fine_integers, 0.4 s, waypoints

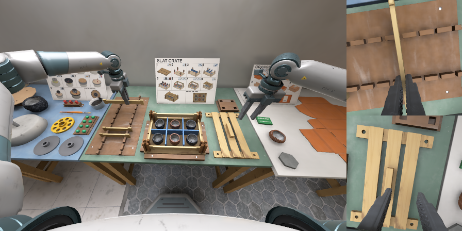R 511 -370 139, 0 0 -100, -3 -100 0, 50. L 680 289 86, 0 0 -100, 100 -3 0, 7. Base. Head 0 49. Camera 134 0 581, 66 0 -75, 0 -100 0
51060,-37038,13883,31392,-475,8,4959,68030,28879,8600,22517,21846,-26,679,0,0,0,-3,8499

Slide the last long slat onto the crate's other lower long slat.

51066,-37045,13883,31401,-477,14,4959,61835,22086,18515,22554,21872,-57,0,-2,-1,2,-7,8499
